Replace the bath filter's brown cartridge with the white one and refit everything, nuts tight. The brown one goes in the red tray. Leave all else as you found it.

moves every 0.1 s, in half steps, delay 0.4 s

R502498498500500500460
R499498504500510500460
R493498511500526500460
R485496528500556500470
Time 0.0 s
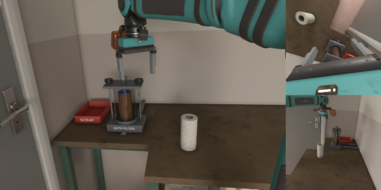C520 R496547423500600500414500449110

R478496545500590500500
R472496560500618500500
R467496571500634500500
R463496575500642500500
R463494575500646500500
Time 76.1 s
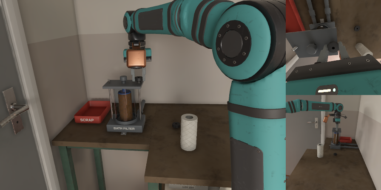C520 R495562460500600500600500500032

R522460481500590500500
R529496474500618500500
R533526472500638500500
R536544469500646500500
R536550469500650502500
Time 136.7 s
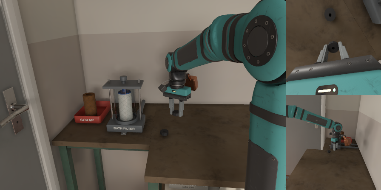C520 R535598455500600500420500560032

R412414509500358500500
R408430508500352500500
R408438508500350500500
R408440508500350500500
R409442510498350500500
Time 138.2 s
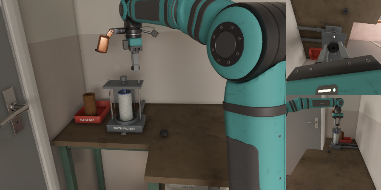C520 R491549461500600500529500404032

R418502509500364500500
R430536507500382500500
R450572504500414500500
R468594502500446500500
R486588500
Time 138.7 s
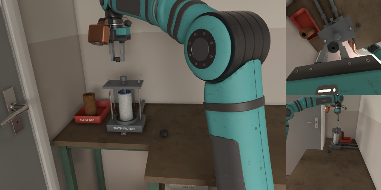C520 R475540463500600500594500465032

R496568499500488500500
R500540498
hold
hold
hold
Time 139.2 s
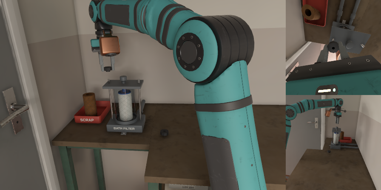C520 R463552464500600500595500531032

hold
hold
R502500498
R502504498
R502510498
R502512498
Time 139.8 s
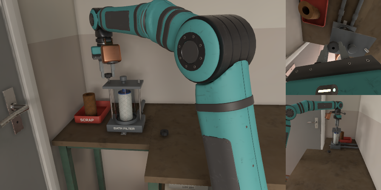C520 R463558464500600500594500533032

R502512498
R500512498
R500512498
R500512498
R502512498
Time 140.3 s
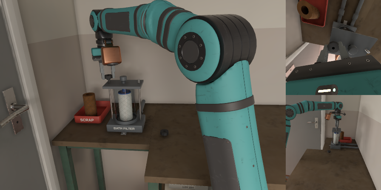C520 R463560464500600500594500533032

R502510498
hold
hold
hold
R502502498500546500500
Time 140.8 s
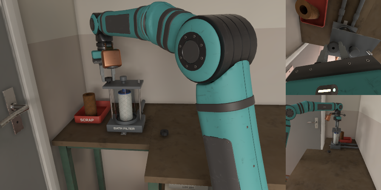C520 R463562464500600500594500533032

R502502498500592500500
R502502498500630500500
R502502498500644500500
R502502498500650500500
R502502498500652502500
R502502498500654502500
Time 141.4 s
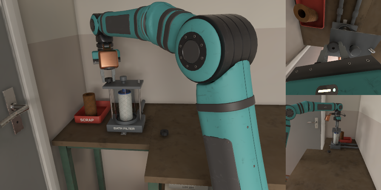C520 R463563464500600500599500516032

R501502496500652502500
R501502496500652502500
R501502496500652500500
R501500496500654500500
R501500496500654500500
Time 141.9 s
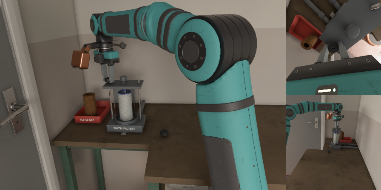C520 R463563464501600500568500427032

R501500496500654500500
R501500496500652500500
R501500496500652500500
R501500496500652500500
R499500496500652500500
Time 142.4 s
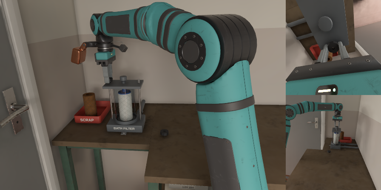C520 R463563464500600500473500404032

R499500496500654500500
R499500496500654500500
R500500498500654500500
R500500498500652500500
R500500498500652500500
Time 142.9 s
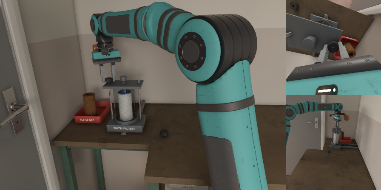C520 R463563464500600500407500463032

R500500498500652500500
R500500498500652500500
R500500498500652500500
R500500498500652500500
R500500498500654500500
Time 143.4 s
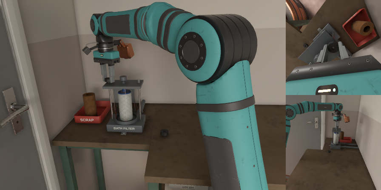C520 R463563464500600500426500567032

R502500498500654500500
R502500498500632500500
R502500498500590500500
hold
hold
